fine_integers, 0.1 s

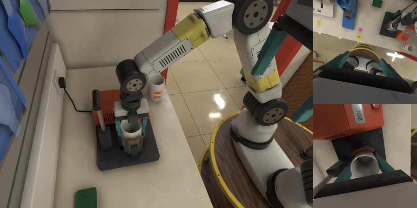R 592 -201 117, 0 0 -100, -100 0 0, 80. L 355 31 511, 0 0 -100, 0 -100 0, 110. Camera 654 228 739, -22 -64 -73, -97 24 9
59234,-20109,11704,-22207,22208,-66,7967,35459,3089,51061,-31408,0,29,11000

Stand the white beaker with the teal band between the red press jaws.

59161,-20043,10530,-22212,22201,-73,9567,35457,3093,51060,-31411,-1,15,11000
